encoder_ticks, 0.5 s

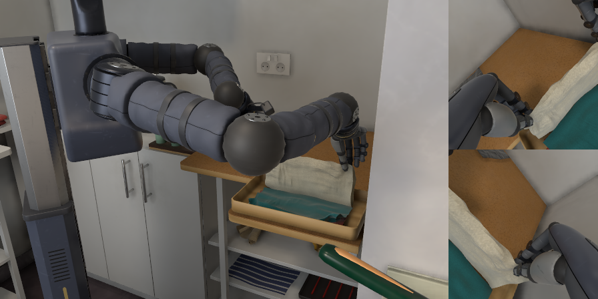R joints 76 65 -82 99 92 -41 -24, 586 -272 984, 21 1 -98, 63 76 14, 0, tips 14 42 126, 20 54 126, 4 51 126, -13 47 122, -27 49 109. L joints 86 -9 -97 96 47 -108 125, 462 -126 984, 15 -1 -99, -91 -38 -14, 0, tips 15 -42 125, 21 -54 127, 4 -52 125, -12 -47 122, -28 -49 109. Torso joints 721. Base. Camera -34 -1060 1421, 33 87 -37, 93 -37 -3
2913,2791,1113,3172,3091,1587,1780,0,14,42,126,20,54,126,4,51,126,-13,47,122,-27,49,109,3026,1945,943,3135,2582,818,3467,0,15,-42,125,21,-54,127,4,-52,125,-12,-47,122,-28,-49,109,721,0,0,2048

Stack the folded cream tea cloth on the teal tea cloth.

2890,2854,1086,3218,3084,1626,1769,0,16,65,117,20,38,120,5,44,123,-13,47,122,-28,50,109,2964,1902,943,3123,2535,797,3486,0,17,-62,117,19,-40,122,4,-47,123,-12,-47,122,-28,-50,109,724,0,0,2048
